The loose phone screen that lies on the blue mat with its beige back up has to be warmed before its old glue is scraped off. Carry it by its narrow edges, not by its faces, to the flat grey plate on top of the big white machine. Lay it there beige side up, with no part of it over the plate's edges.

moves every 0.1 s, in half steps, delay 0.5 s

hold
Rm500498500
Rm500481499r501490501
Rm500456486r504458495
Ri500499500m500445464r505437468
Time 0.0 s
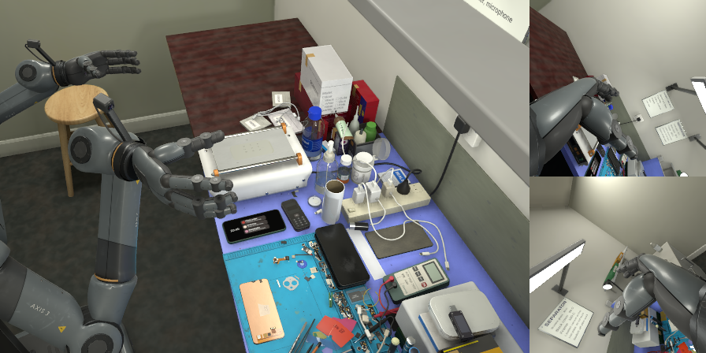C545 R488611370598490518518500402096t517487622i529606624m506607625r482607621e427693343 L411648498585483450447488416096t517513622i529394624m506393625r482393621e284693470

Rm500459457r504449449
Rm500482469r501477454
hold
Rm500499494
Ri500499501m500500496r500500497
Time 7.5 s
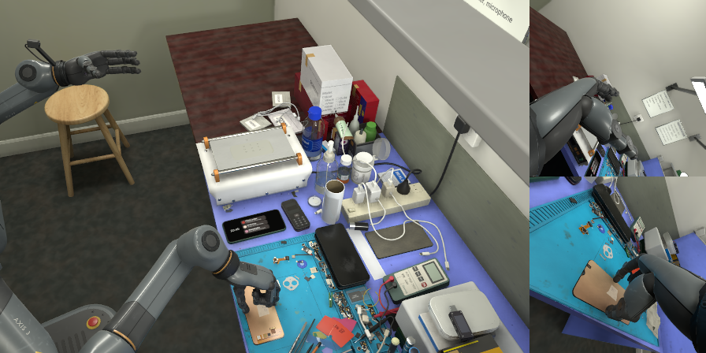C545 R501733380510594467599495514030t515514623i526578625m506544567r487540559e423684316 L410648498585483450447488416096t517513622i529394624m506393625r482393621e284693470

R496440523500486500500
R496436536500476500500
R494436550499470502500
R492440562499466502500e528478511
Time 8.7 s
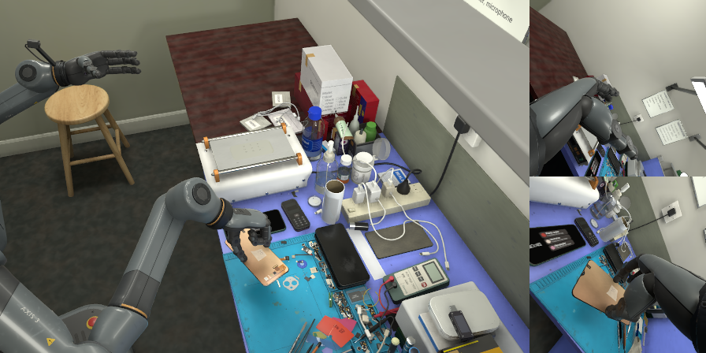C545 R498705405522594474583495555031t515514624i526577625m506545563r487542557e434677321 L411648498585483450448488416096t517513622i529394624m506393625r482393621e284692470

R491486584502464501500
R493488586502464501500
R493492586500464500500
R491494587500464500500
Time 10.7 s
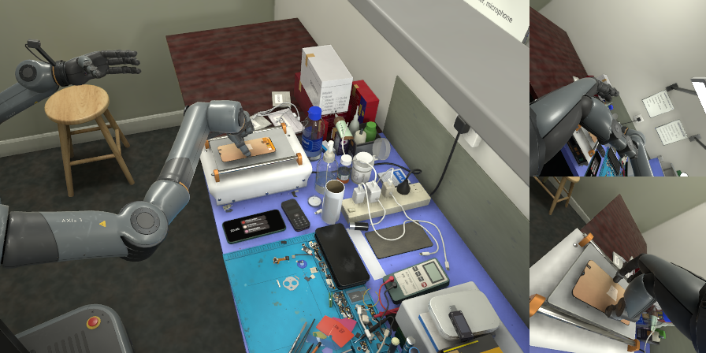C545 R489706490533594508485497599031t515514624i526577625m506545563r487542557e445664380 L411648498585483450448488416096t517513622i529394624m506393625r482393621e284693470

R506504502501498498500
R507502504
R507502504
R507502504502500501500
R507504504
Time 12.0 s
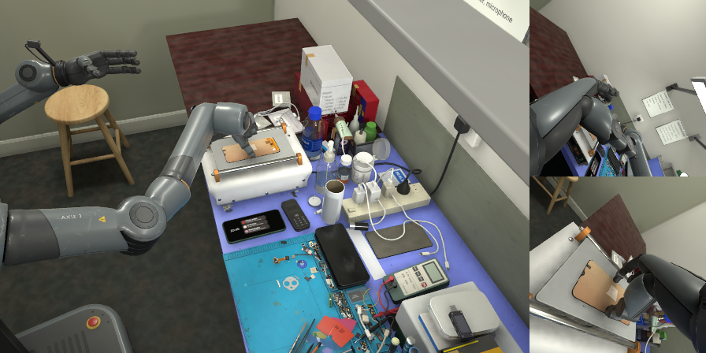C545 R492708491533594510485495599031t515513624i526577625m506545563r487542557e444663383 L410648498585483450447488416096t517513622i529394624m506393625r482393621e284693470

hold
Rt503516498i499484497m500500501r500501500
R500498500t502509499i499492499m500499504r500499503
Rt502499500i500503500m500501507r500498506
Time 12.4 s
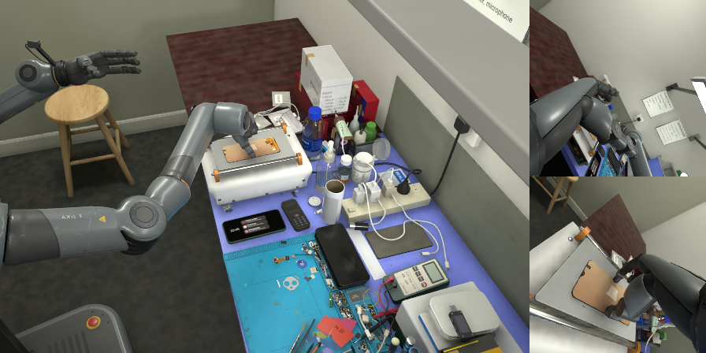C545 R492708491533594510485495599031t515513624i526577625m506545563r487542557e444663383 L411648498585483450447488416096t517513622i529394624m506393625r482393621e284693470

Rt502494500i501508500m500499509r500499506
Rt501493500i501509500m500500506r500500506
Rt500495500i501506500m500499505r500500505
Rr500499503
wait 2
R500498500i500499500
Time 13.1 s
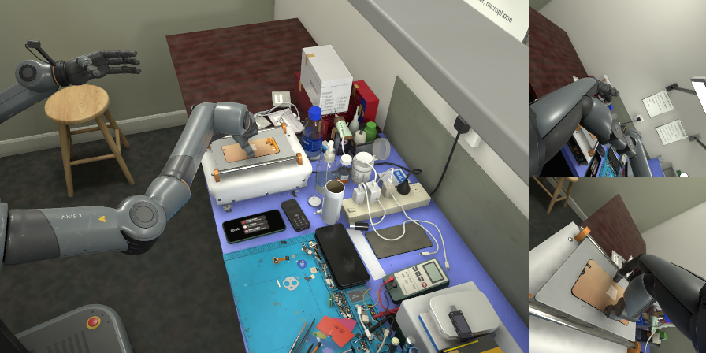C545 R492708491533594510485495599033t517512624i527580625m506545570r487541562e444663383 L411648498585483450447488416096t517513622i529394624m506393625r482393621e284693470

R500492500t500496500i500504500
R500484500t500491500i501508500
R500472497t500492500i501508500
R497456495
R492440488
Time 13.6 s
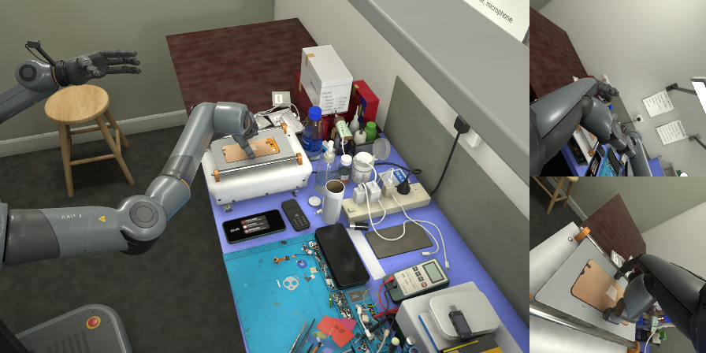C545 R492708491533594510485495599041t517507624i527585625m506544575r487540567e444663383 L411648498585483450447488416096t517513622i529394624m506393625r482393621e284693470

R483428480
R475426471
R467430461500500500500
R465444457
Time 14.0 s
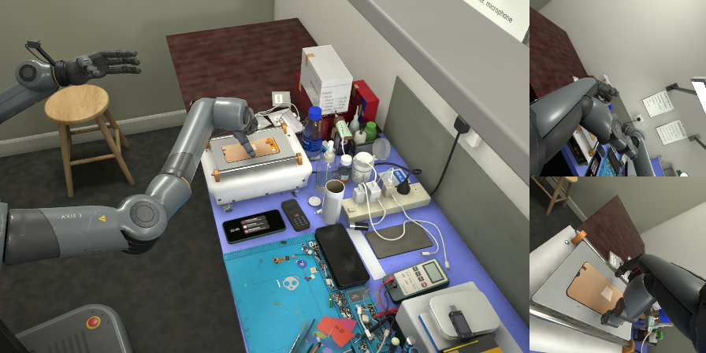C545 R492703491533594510485495599052t517499624i528593625m506544575r487540567e445662382 L411648498585483450447488416096t517513622i529394624m506393625r482393621e284693470

R470460461
R479478472
R489492488
hold
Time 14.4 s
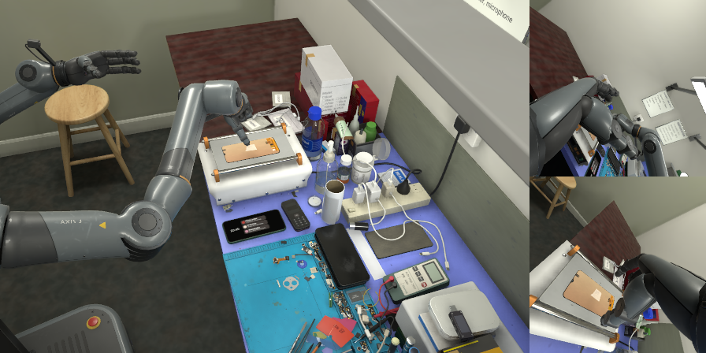C545 R488687486533594510484495599054t517498624i528594625m506544575r487540567e448659376 L411648498585483450447488416096t517513622i529394624m506393625r482393621e284693470

R500500500
hold
hold
hold
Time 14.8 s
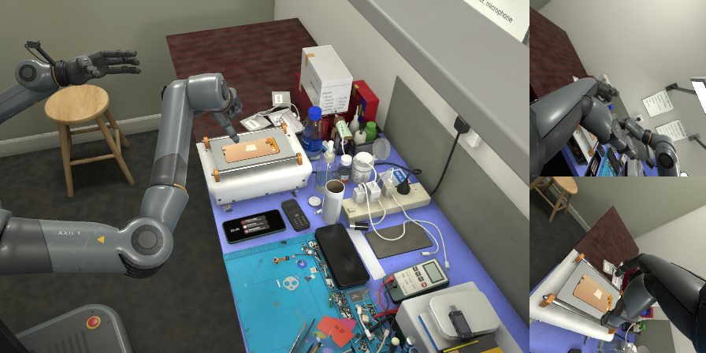C545 R482680478533594510484495599054t517498624i528594625m506544575r487540567e451659368 L411648498585483450447488416096t517513622i529394624m506393625r482393621e284693470

hold
hold
hold
hold
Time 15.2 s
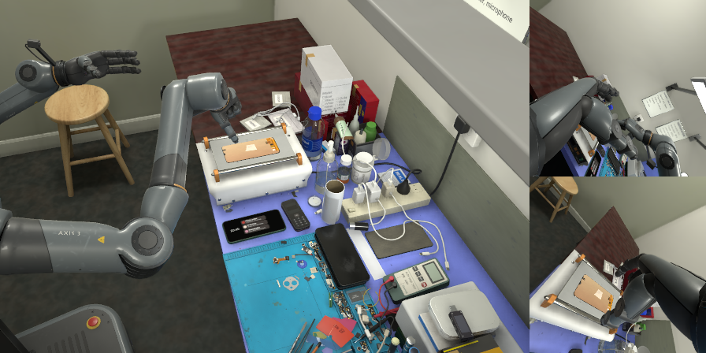C545 R482680478533594510484495599054t517498624i528594625m506544575r487540567e451660367 L411648498585483450447488416096t517513622i529394624m506393625r482393621e284693470

hold
hold
hold
hold
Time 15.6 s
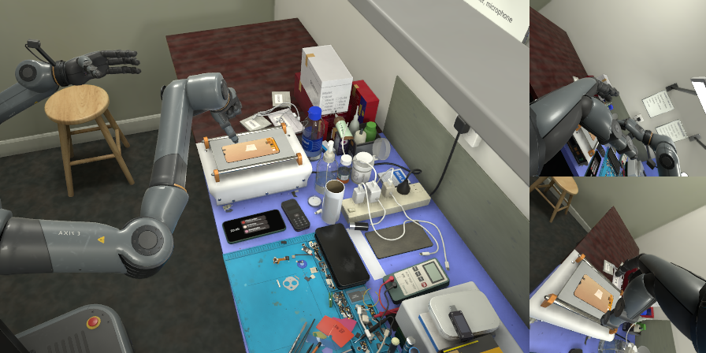C545 R482680478533594510484495599054t517498624i528594625m506544575r487540567e451660367 L411648498585483450447488416096t517513622i529394624m506393625r482393621e284693470

done
